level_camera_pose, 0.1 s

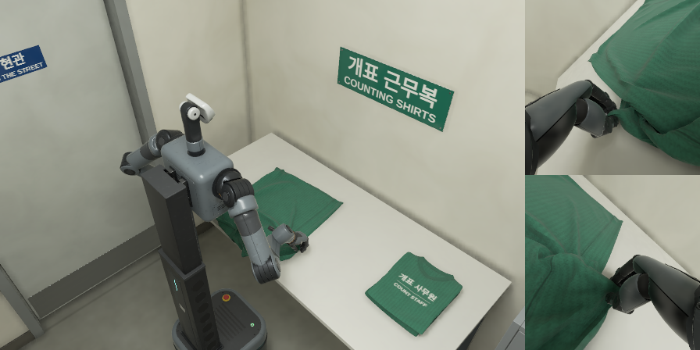R 104 1633 1342, -1 100 -1, 76 2 64, 2, tips 17 41 122, 25 59 125, 6 60 124, -13 54 121. L -283 1634 1701, -1 100 0, -81 -1 -59, 0, tips 17 -44 121, 25 -59 124, 6 -57 122, -13 -56 121. Base. Camera 1668, -2 65 76, 100 4 0
R526908585499600499576502564002t500500500i500500500m500500500r500500500 L429909675499600500419499441000t500500500i500500500m500500500r500500500 B500500500

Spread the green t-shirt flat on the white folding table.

R527906583499600498581502558000t503523489i499484494m500491497r500501500 L428906677499600500424499435000t504480490i499515494m500504498
